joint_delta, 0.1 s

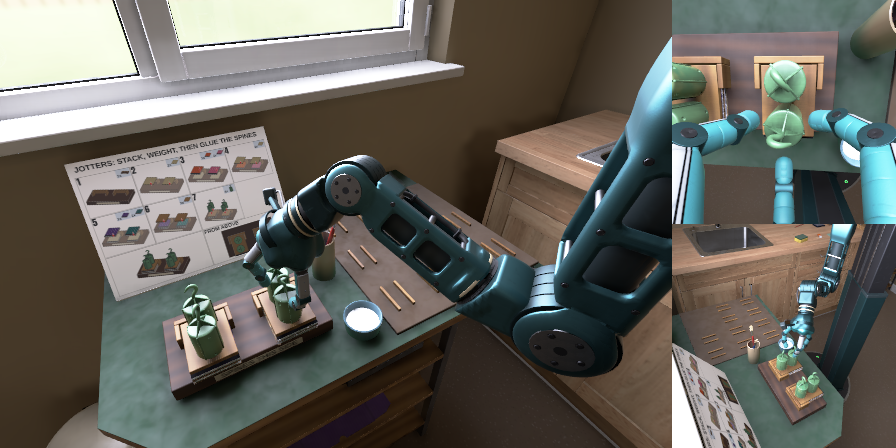R joints -50 -4 121 19 -68 147, 305 304 142, 20 16 -97, -15 -97 -20, 53, tips 0 -35 153, 30 17 153, -30 17 153. Torso joints 772. Base. Camera -103 266 551, 80 -10 -59, -14 -99 -2

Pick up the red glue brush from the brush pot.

R522486579514461464478t500512500i489494500m511494500 B500500500
